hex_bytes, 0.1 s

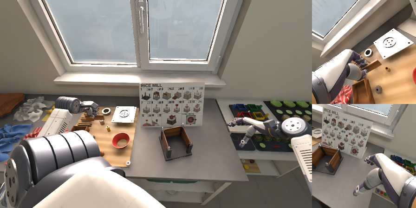R 383 551 367, -44 90 -3, -7 0 100, 96, tips 15 -12 123, 21 106 124, 4 106 125, -13 107 122, -28 104 102. L -367 596 521, 0 100 1, 2 1 -100, 1, tips 15 -40 123, 24 -56 125, 6 -56 124, -10 -42 56, -22 -41 51. Base. Camera 753, 0 69 72, 100 0 0

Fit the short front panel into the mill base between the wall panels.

80080080080080080000080080080080080080080080080080080080080080080091E8707EA80C7F77D6FFF800800800800800800800800800800800800800800800800800800
